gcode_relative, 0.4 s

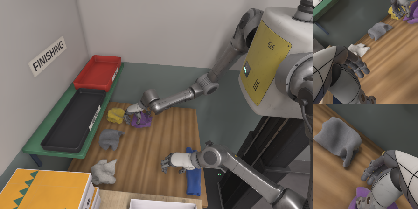R 611 -180 50, 0 0 -100, 100 0 0, 36, tips 14 25 134, 25 76 135, 6 77 135, -12 77 132. L 361 145 121, 14 -2 -99, -98 17 -14, 50, tips 13 -18 134, 25 -84 135, 6 -84 135, -11 -84 131. Base. Camera 437 574 885, 3 -75 -66, -100 -8 4

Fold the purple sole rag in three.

T1 G91 G1 X-0.7 Y-2.9 Z-14.3 A0.0 B0.0 C0.0 S35.8
T2 G91 G1 X0.2 Y-0.3 Z0.0 A0.0 B0.0 C0.0 S49.3
